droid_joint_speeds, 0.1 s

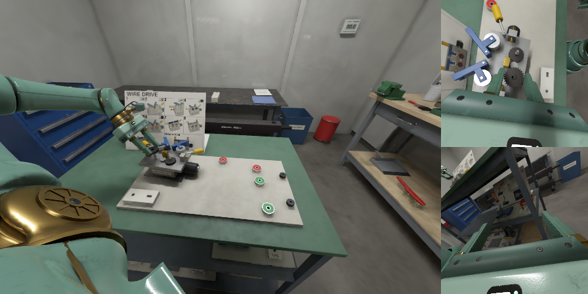R joints -16 32 -8 74 -53 73 -144, 305 -259 666, 60 79 -7, 76 -60 -26, 110. L joints 41 116 -56 93 -53 80 -120, 338 550 989, 26 -50 -83, -88 -47 0, 41. Torso joints 273. Base. Head 40 36. Camera 160 56 1324, 62 52 -59, 64 -77 0

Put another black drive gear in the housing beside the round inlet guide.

[0.00, 0.00, 0.00, 0.00, 0.00, 0.01, -0.01, 0.00, 0.01, -0.03, -0.04, 0.02, 0.01, -0.07, 0.02, 0.99, 0.000, 0.000, 0.000, 0.00, 0.00, 0.00]
